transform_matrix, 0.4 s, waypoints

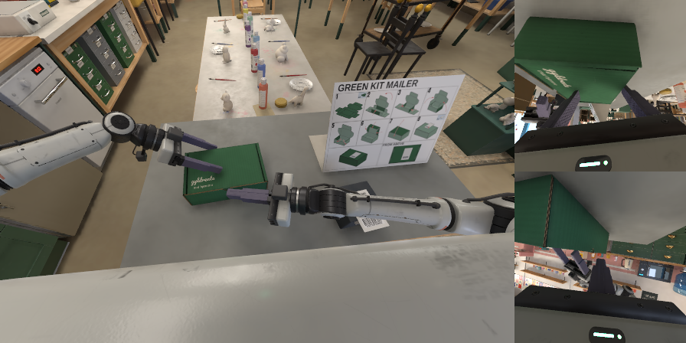R 355 45 108, 29 93 -24, -96 29 -2, 0. L 503 104 89, 6 -77 -64, 96 21 -17, 100. Base. Head -5 57. Camera 139 -6 548, 54 -5 -84, -9 -100 0
right matrix: -0.053 -0.956 0.289 0.355 -0.232 0.293 0.928 0.045 -0.971 -0.018 -0.237 0.108; gripper: 0.000
left matrix: -0.264 0.963 0.061 0.503 0.604 0.214 -0.768 0.104 -0.752 -0.165 -0.638 0.089; gripper: 0.100
base: 0.000 0.000 0.000
head: -0.089 0.995

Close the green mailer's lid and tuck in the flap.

right matrix: 0.208 -0.918 0.337 0.327 -0.297 0.269 0.916 -0.018 -0.932 -0.291 -0.216 0.145
left matrix: -0.261 0.963 0.062 0.502 0.612 0.215 -0.761 0.105 -0.747 -0.161 -0.645 0.085
